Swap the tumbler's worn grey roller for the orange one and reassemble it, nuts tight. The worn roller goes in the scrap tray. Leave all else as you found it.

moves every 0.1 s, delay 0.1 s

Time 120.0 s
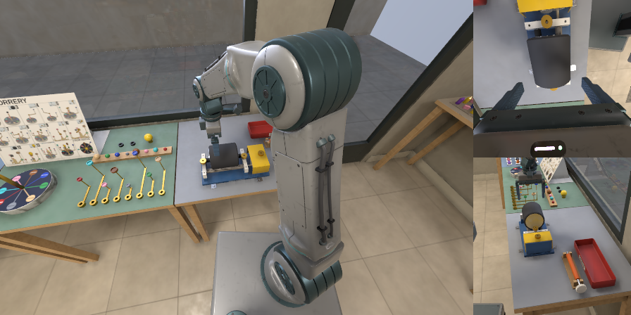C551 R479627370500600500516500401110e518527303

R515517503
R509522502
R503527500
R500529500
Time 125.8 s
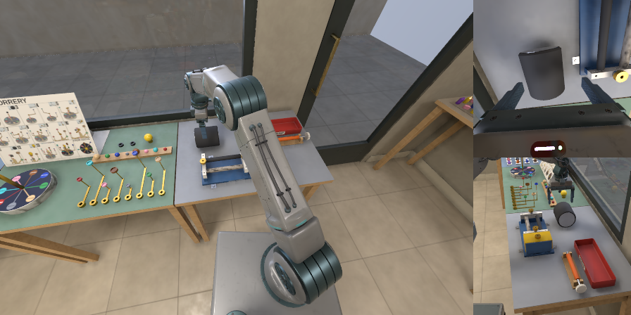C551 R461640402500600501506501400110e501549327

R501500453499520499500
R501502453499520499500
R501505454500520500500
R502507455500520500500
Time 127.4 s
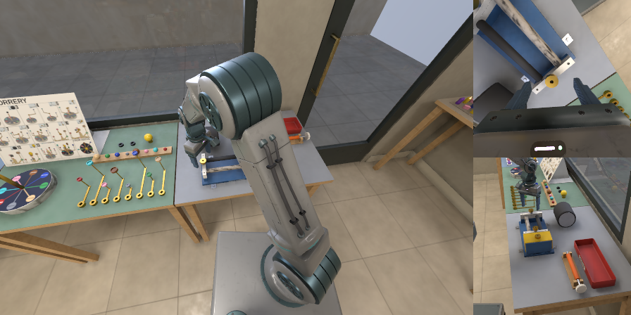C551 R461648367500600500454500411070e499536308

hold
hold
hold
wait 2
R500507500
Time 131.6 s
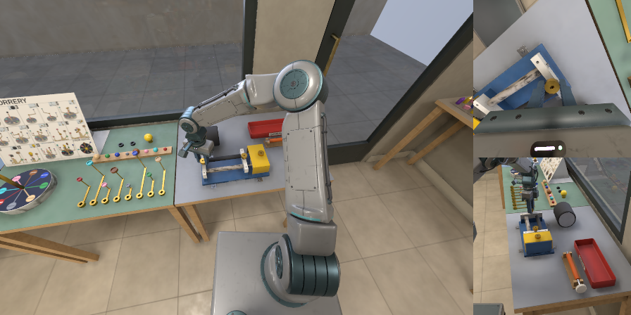C551 R462653367501600501401500512027e535553340

R500499499499466500500
R500499499499488500500
hold
hold
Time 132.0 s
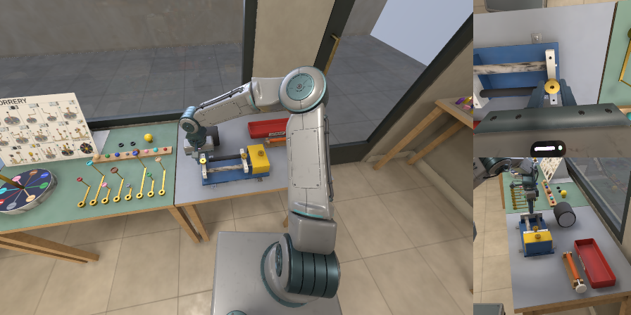C551 R461653367500600500402501481027e537556343

R500499499500500500500
hold
R500499499500513500510
R500499499500537500500
R500500499500554500500
R500500500500559500500
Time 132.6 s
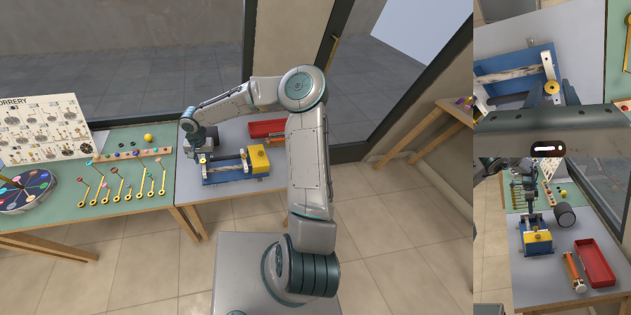C551 R461653367500600500402500517037e534552339

R501500500500559500500e487486487
R501500500501559500500
R500500500500559500500
R500499500500559500500
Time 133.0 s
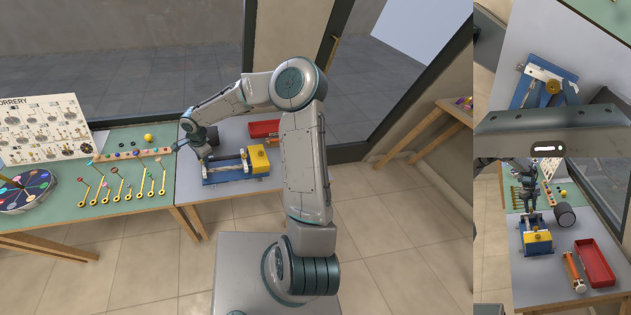C551 R461653367500600501452500588037e527546333

R501500501500560500500
R500500500500560500500e485492488
R500499500500559499500
R500499500500559499500
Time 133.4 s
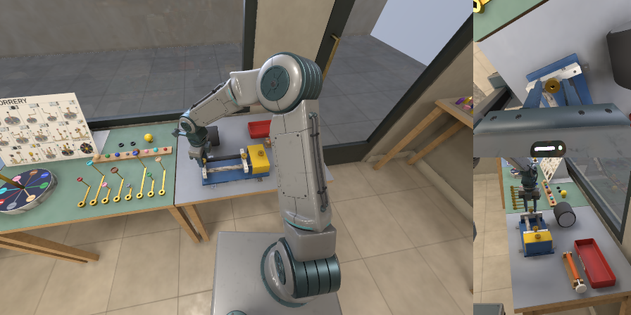C551 R461653367500600500539500592037e520542328

R500500500501559500500
R500500500501559500500
R500500500500559500500
R500500500500559500500
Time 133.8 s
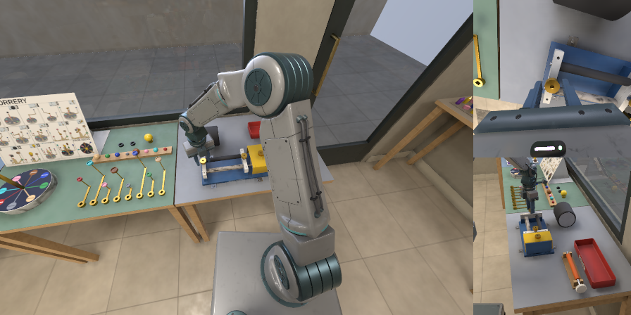C551 R461653367500600500596499527037e513539322

R500500500500559500500e489497490
R501499500500559500500
R501500500501559500500
R500500500501559500500
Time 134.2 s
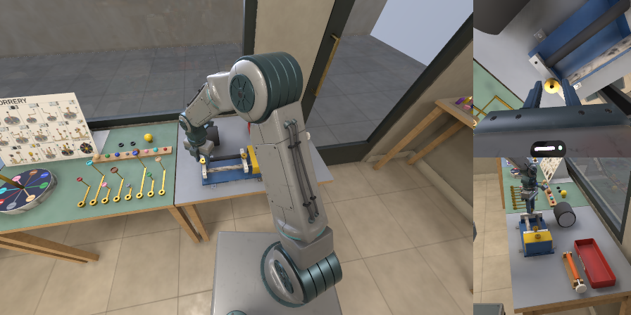C551 R461653367500600500581500442037e507538317

R500500499500559500500
R500499500500559500500
R500499500501559500500
R500500500501559500500
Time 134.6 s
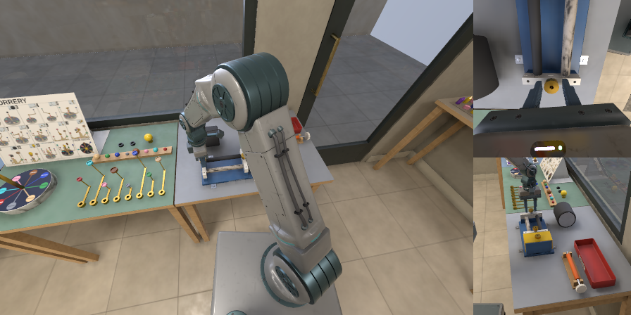C551 R461653367500600500505500400037e501537312

R500500500500545500500
R500500500500522500500
hold
hold
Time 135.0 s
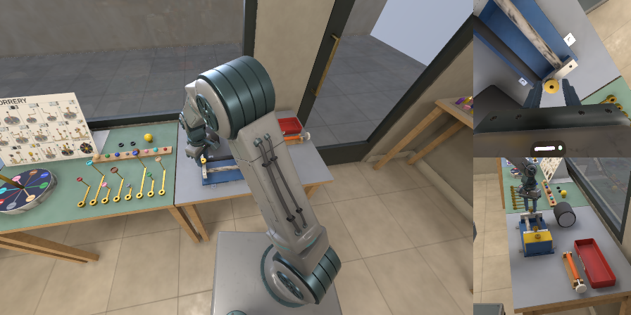C551 R461653367500600500454500411037e497537309

hold
R500500500500475500463e509499507
R501500500500450500500
R501500501499441500500
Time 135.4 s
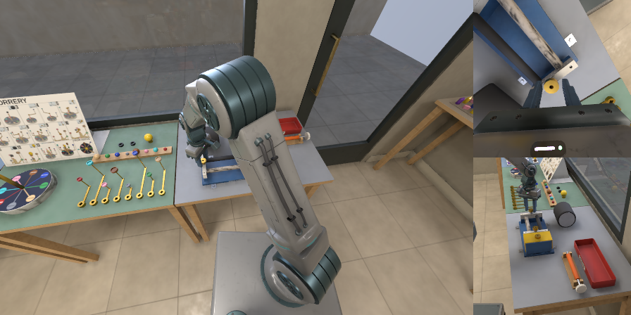C551 R461653367500600501478501403026e501537312

R501500499499440500500
R501500499499441500500
R501500499499441500500
R501500500499441500500
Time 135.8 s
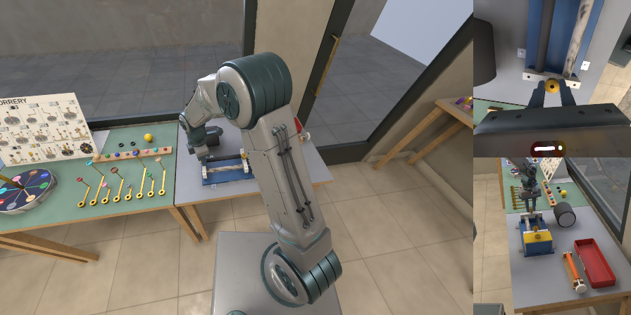C551 R461653367500600501562500422026e507538316

R501500500499441500500
R501500500499441500500
R501500500500440500500e517505514
R500500500500440500500
